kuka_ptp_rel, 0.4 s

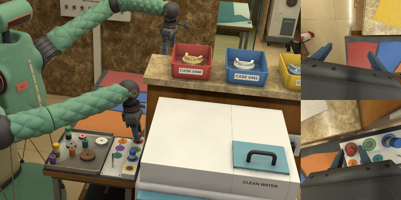R joints 103 42 -94 103 91 -84 47, 815 -145 55, 20 5 -98, 24 -97 0, 44. L joints 139 66 -123 101 110 -98 31, 699 502 183, 0 0 -100, 0 -100 0, 110. Torso joints 451. Base. Camera 1360 -1414 998, -32 81 -49, 92 39 4

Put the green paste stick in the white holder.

R: PTP_REL {A1 1.89, A2 1.59, A3 1.74, A4 2.50, A5 1.90, A6 -2.57, A7 0.95}
